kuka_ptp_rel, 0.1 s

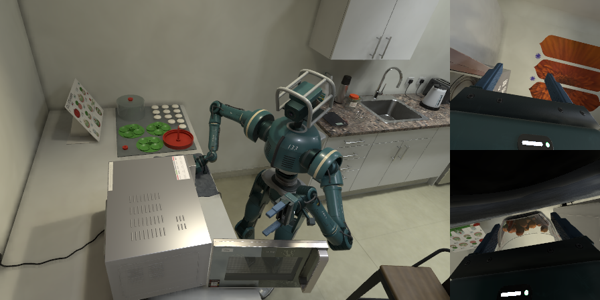R joints -4 84 -51 120 -37 -62 -56, 398 -448 930, 87 -33 -36, 35 94 -1, 101. L joints 42 44 -12 125 23 -70 122, 560 291 1308, 100 -2 -9, 9 -2 100, 88. Torso joints 483. Base. Camera 1153 611 2056, -59 -56 -59, -74 66 11

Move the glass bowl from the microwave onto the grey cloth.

R: PTP_REL {A1 0.11, A2 -0.15, A3 0.05, A4 0.13, A5 0.17, A6 -0.09, A7 -0.34}
R: GRIP(90.0)
